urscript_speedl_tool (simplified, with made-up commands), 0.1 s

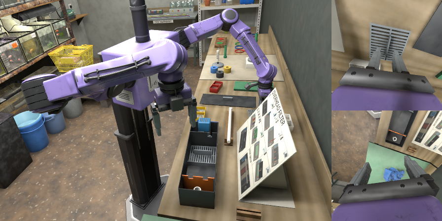R -12 413 569, 0 100 0, 96 0 26, 94. L 448 725 1106, -1 100 0, 17 0 99, 34. Base. Camera 791, -5 53 85, 100 10 0

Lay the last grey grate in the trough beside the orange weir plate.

right: speedl(in_tool([0.000, 0.000, 0.000, 0.00, 0.00, 0.00]), a=5)
right: rq_move(0)
left: speedl(in_tool([-0.001, 0.003, 0.087, 0.00, 0.00, 0.00]), a=5)
left: rq_move(164)
set_base([0.000, 0.000, 0.00])
